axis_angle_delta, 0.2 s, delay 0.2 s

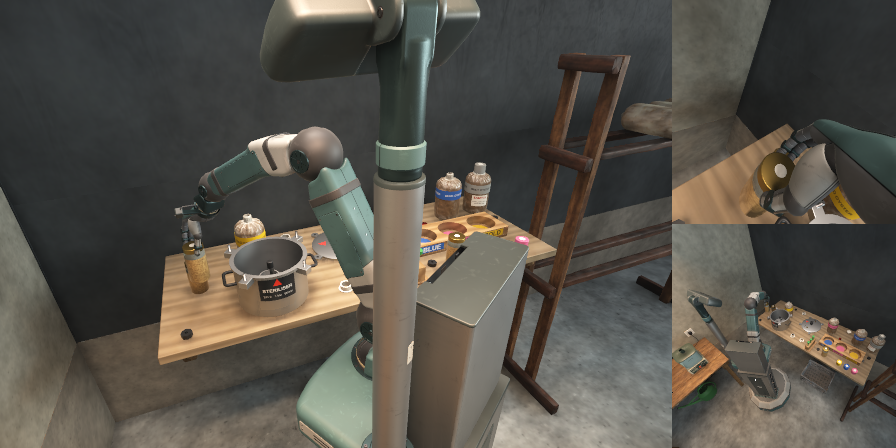R 666 57 229, 5 21 -98, 98 -22 0, 48, tips 15 14 124, 25 77 126, 6 77 125. Base. Camera -246 491 762, 58 -67 -46, -77 -64 -4

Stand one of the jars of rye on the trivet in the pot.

position: -4.4 -4.9 7.6; rotation: -0.06 0.11 -0.99 4.8; gripper: 3.4; thumb: 0.1 2.0 -0.3; index: -0.1 -1.1 -0.2; middle: 0.0 -1.0 -0.2
base: 0.0 0.0 0.0
